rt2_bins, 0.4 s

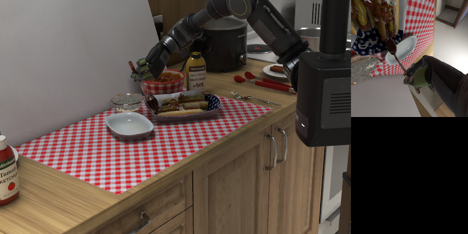R 531 -432 156, 90 -24 -37, 7 90 -42, 4, tips 16 40 114, 25 60 112, 7 60 114, -12 46 64, -26 44 58. Camera 566 1370 712, -8 -93 -36, -100 10 -2

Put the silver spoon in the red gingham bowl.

0 128 128 128 128 128 128 255 128 132 127 128 128 128 128 127 127 128 128 128 128 128 127
